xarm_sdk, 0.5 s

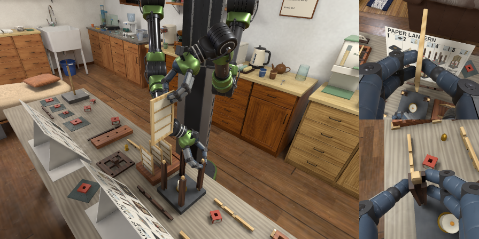R 543 217 186, 36 67 -65, 88 -47 0, 16, tips 0 -18 145, 12 15 147, -12 15 146. L 644 115 520, 74 -18 -65, -26 -96 -4, 0, tips 0 9 145, 12 -8 146, -12 -8 146. Base. Camera 1161 331 795, -80 -28 -54, -35 94 4
right.set_servo_cartesian([542.9, 217.4, 186.4, 179.6, -49.3, 62.1])
right.set_gripper_position(105)
right.move_thumb(0.0, -17.7, 144.7)
right.move_index(11.5, 14.5, 146.7)
right.move_middle(-11.5, 15.3, 146.1)
left.set_servo_cartesian([644.0, 115.0, 519.5, -176.8, -49.5, -17.6])
left.set_gripper_position(2)
left.move_thumb(0.0, 9.3, 144.9)
left.move_index(11.5, -8.1, 145.5)
left.move_middle(-11.5, -8.0, 146.2)
base.move(0.0, 0.0, 0.0)

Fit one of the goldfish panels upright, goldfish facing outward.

right.set_servo_cartesian([543.4, 217.0, 171.5, 179.6, -49.3, 62.1])
right.set_gripper_position(6)
right.move_thumb(0.0, -10.8, 142.5)
right.move_index(11.5, 7.5, 144.1)
right.move_middle(-11.5, 9.7, 144.0)
left.set_servo_cartesian([643.8, 114.9, 519.7, -176.7, -49.5, -17.7])
left.set_gripper_position(0)
left.move_thumb(0.0, -7.0, 137.6)
left.move_index(11.5, 6.5, 137.8)
left.move_middle(-11.5, 7.7, 138.4)
base.move(0.0, -0.1, 0.0)
